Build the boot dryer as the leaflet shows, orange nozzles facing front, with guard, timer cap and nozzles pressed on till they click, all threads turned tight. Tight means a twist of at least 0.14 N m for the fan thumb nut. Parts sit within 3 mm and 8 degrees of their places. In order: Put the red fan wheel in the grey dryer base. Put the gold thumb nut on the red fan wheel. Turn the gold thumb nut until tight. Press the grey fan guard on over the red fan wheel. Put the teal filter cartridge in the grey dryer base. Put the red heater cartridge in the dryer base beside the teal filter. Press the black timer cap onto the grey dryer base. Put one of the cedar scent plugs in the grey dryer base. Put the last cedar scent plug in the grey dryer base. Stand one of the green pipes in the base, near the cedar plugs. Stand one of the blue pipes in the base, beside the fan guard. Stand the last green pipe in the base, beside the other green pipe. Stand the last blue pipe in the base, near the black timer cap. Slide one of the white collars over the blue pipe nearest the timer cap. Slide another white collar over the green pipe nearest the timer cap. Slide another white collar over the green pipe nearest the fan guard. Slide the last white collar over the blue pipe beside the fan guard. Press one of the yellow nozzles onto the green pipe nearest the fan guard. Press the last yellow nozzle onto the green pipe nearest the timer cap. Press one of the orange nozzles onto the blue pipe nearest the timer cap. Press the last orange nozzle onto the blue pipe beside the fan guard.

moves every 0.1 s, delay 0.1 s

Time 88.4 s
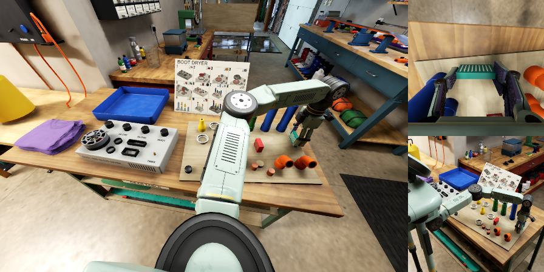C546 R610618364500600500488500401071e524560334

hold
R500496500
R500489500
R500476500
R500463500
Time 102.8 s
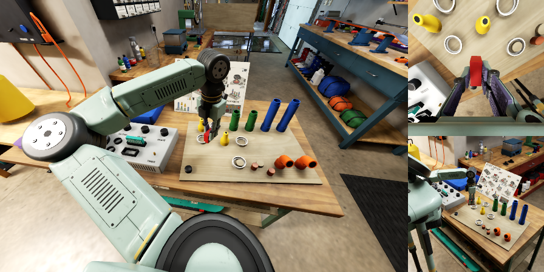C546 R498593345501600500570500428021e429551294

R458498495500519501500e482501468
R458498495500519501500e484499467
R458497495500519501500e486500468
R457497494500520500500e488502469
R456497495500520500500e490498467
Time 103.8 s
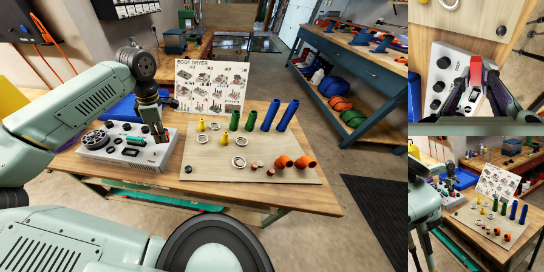C546 R451590339501600500506500400021e417551259

R448496494500519501500e498499477
R446496493500518501500e500495478
R449500494500515501500e500497482
R459509495500509501500e499503487
R472519497
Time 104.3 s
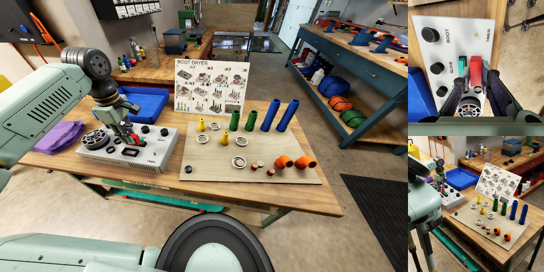C546 R428591336500600500482500402021e416551249

R486521499
R496517500
R500510499
hold
hold
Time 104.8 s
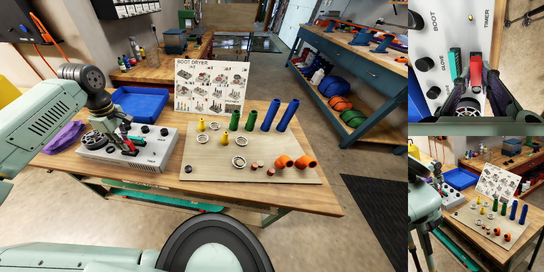C546 R424598336500600500482500402021e415554247

R501500501
R501501501501501500500
R500502500506501502500
R500503498510500504500
R500504498509500504500
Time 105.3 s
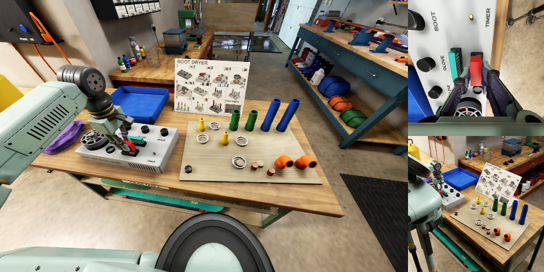C546 R424599336497600508481507402021e415556243

R501505499
R502504498501500500500
R502502497
R501502498497500499500
R500504501493500497500
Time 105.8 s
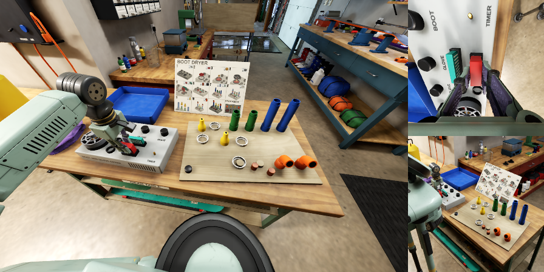C546 R425600335496600509481508402021e415557241

R499505503491500496500
R499506503492500497500
R500510502
R500514501
R500515501
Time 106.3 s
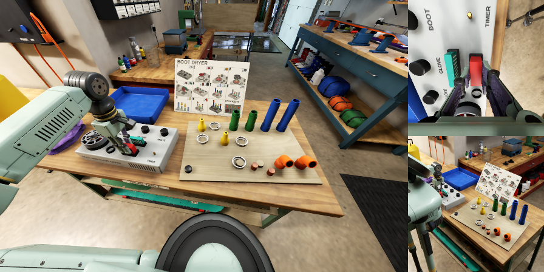C546 R424603336499600501481500402021e414557247

R500514501
R500511501
R500510500
R500507500
R500504500
R500503500
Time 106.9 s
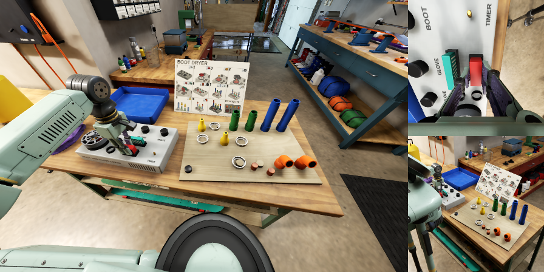C546 R424604336500600501481500402021e414558247

hold
hold
R500502500499500500524
R500500500
hold
R500498500
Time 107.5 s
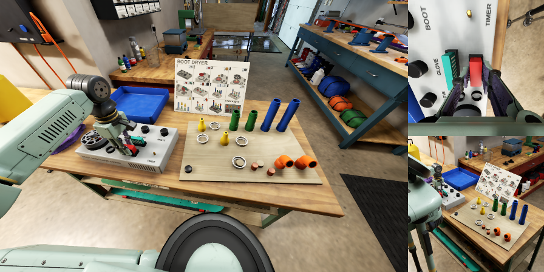C546 R424604336500600500481500402032e414557247

R501493500
R501484500
R505473500
R511466498
R524472495
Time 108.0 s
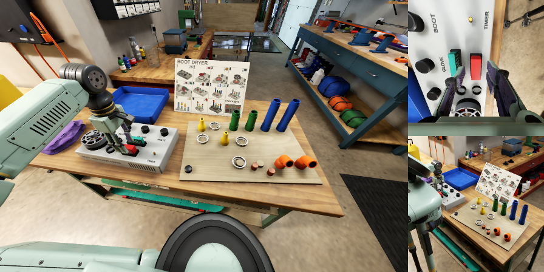C546 R426594335500600500481500402045e416552248

R535484492
R544500491
R550510490500500499500
R551516490
R552518489e501497505
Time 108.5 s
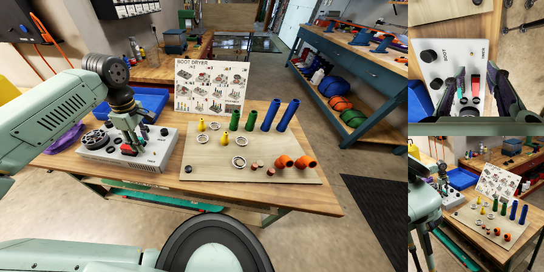C546 R452594330499600500481500402045e417549248

R551518489e502494508
R552518489
R552518490
R550519490
R542523492
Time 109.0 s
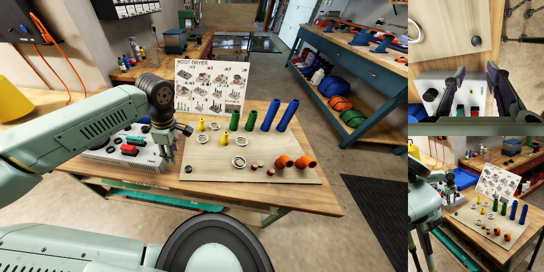C546 R476603325499600500481500402045e418546256

R529526494
R515523497
R505517499
R501510500
hold
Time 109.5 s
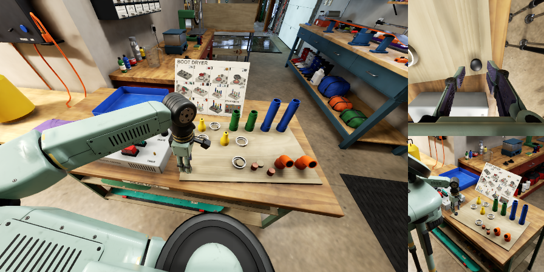C546 R484613324500600500481500402045e418548262

hold
hold
R500508500
R500515500
R500519500
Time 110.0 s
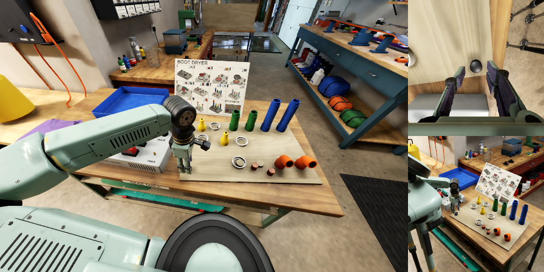C546 R484617324500600500481500402045e418550262

R500516500
R500510500
hold
hold
hold
R500500500500500500476
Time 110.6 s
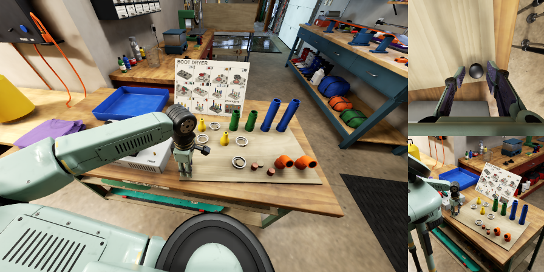C546 R484621324500600500481500402045e417551263

hold
hold
hold
hold
hold
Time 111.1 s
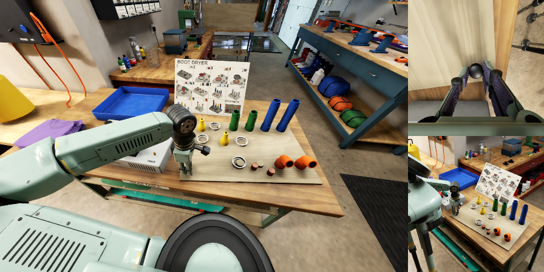C546 R484621324500600500481500402028e417551263

hold
R500500500500500500492
R500496500
R500490500
R496482501
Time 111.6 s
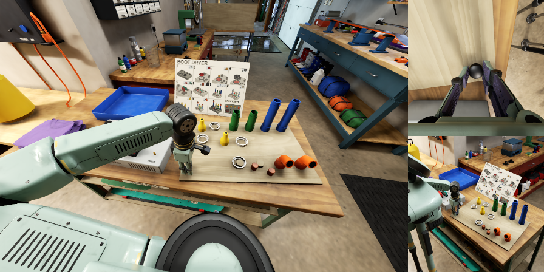C546 R484619323500600500481500402028e417551262

R490476503500499500500
R479473507500496500500
R468476510500493500500
R459478513500490500500
R456479514500489501500
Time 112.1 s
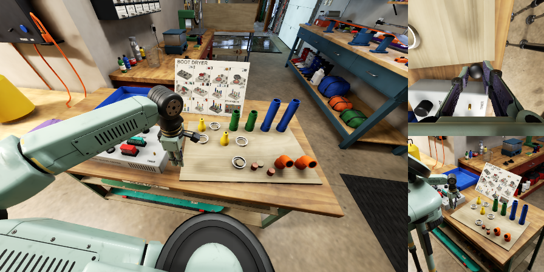C546 R471607328501600500490500400028e417548255

R456480513500489501500e502492487
R458481513500489501500
R464487511500491501500
R473496509500495501500
R484505505500498500500
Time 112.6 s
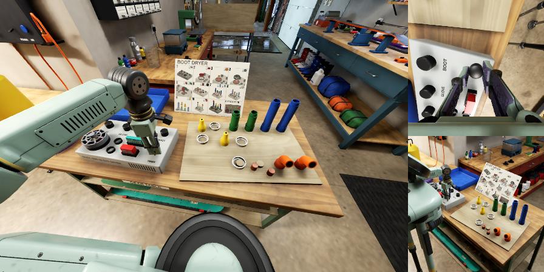C546 R451599334500600500507500400028e418547250

R493511502
R498511501
hold
R501501500
hold
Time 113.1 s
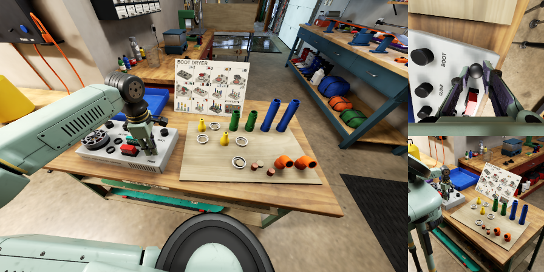C546 R450603334500600500507500400028e417549250

hold
R500503500
R500505499
R500507499
R500508500
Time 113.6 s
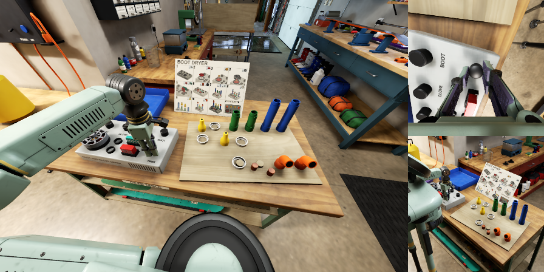C546 R450605334500600500507500400028e417549250

R500508500
R500508500
R500508500
R500509500
R500510500
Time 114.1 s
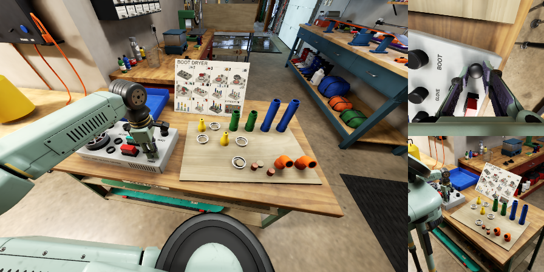C546 R449608334500600500507500400028e416551250

R500513500500500500500
hold
R500512500
R500508500
R500503500
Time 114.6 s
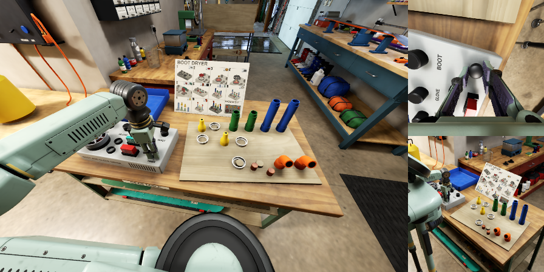C546 R449608334500600500507500400028e416551251

R500500500
R500498500
R500497500
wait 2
R500497500500500500513
hold
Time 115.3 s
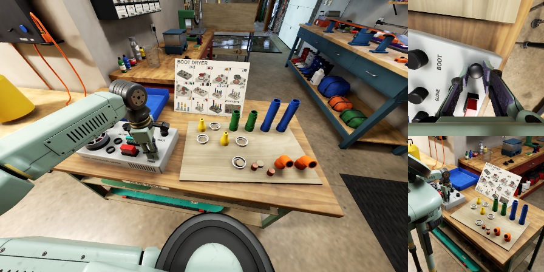C546 R450607334500600500507500400031e416551250

hold
hold
hold
hold
R500496500
R501488500
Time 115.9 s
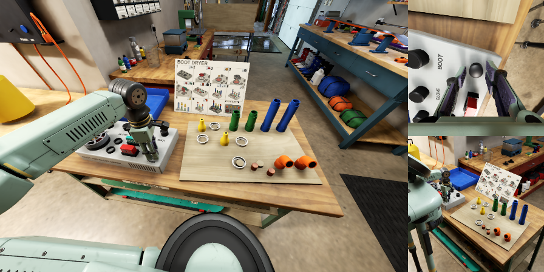C546 R450607334500600500507500400041e416550250

R505478499
R513470498
R527473497
R542485495
R553495494e502499522
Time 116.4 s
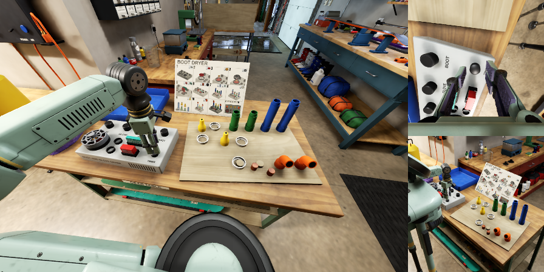C546 R458595333500600500507500400041e419543253

R557500493e502501527
R558502493e506497531
R558502493e506501537
R558502493e508504542
R558502493e511507548
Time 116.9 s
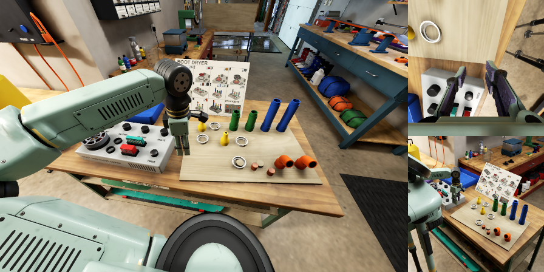C546 R487595329499600500507500400041e422543271

R558502493e518500549
R557502493e523499550
R559502493e528498551
R558502493e533503553
R557502493e537504551
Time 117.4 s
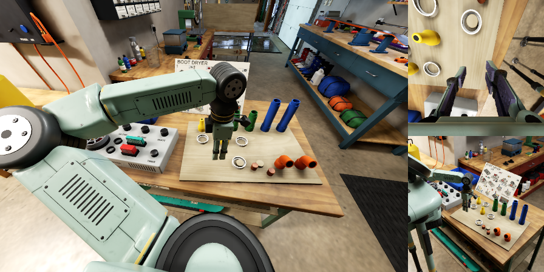C546 R518596326499600500507500400041e436543298

R557502493e542506550
R558502493e547506547
R558502493e551501541
R558504493e554507539
R555507494e554508533
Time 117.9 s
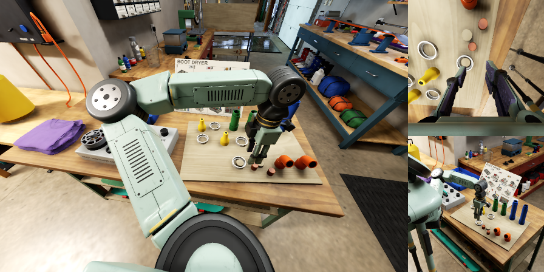C546 R548597322499600500507500400041e461545322

R548517494
R534528496
R518531498
R507526500
R502517501
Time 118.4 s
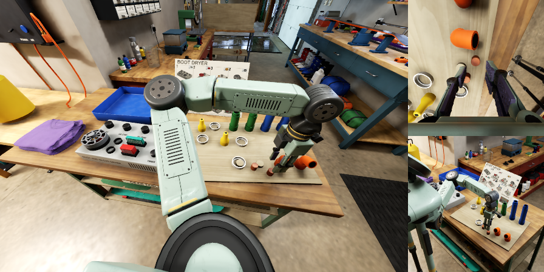C546 R567609319499600500507500400041e477549330

hold
R499501500
R499500500
hold
hold
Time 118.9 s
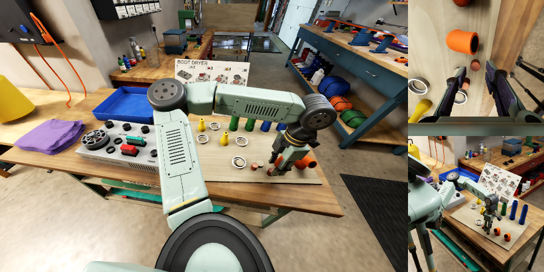C546 R567611320500600500507500400041e477550330

R500508501
R500515501
R500518501
R500516501
R500510500
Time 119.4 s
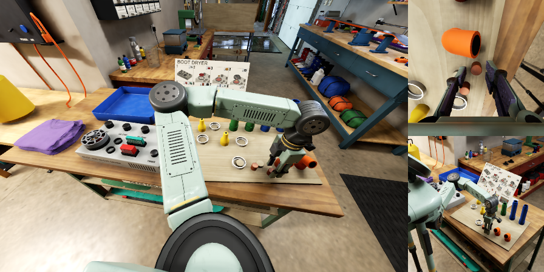C546 R567618320500600500507500400041e477553331

hold
hold
hold
R500500500500500500476
hold
hold
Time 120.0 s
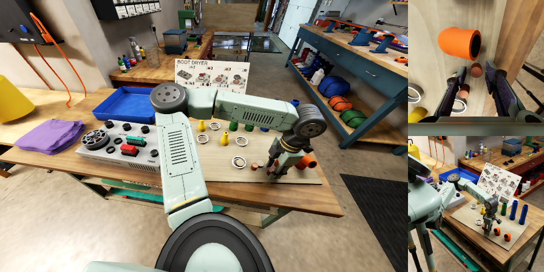C546 R567619320500600500507500400034e477553331

hold
hold
hold
hold
R500500500500500500492
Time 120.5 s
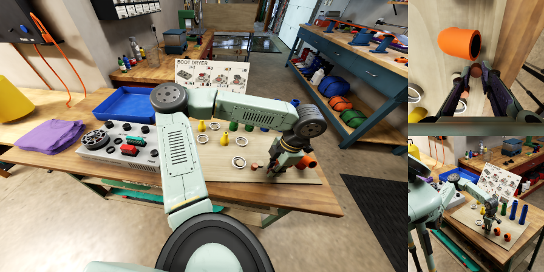C546 R567619320500600500507500400023e477553331

R500496500
R500488500
R499476500
R498463500
R493455502
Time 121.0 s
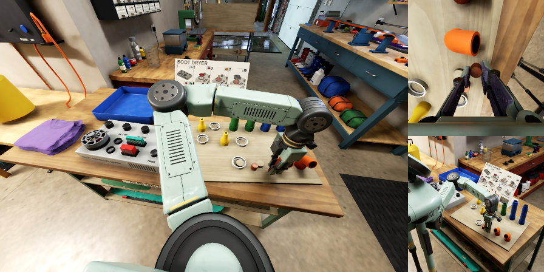C546 R566609320500600500507500400023e476549330

R483453504
R469459506500499500500
R456472508500498500500
R449487510500497501500
R444495511499497501500
